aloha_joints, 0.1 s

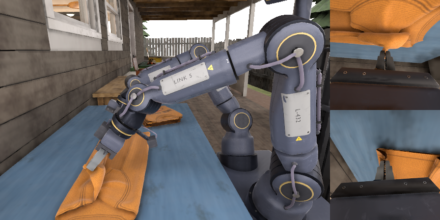R joints -3 29 6 85 -24 41 -73, 615 -175 40, 48 15 -87, -88 3 -48, 2. L joints -27 21 -15 98 -38 31 34, 584 166 79, 64 0 -77, 1 100 0, 3. Torso joints 284. Base. Camera 409 644 363, -3 -96 -28, -100 4 -2
[-0.466, 0.358, -0.266, 1.702, -0.668, 0.547, 0.593, 0.02, -0.046, 0.509, 0.113, 1.475, -0.428, 0.719, -1.270, 0.02, 0.284, 0.000, 0.000, 0.000]

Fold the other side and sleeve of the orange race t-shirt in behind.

[-0.508, 0.341, -0.313, 1.791, -0.737, 0.486, 0.682, 0.01, -0.048, 0.490, 0.106, 1.521, -0.440, 0.677, -1.257, 0.01, 0.284, 0.000, 0.000, 0.000]
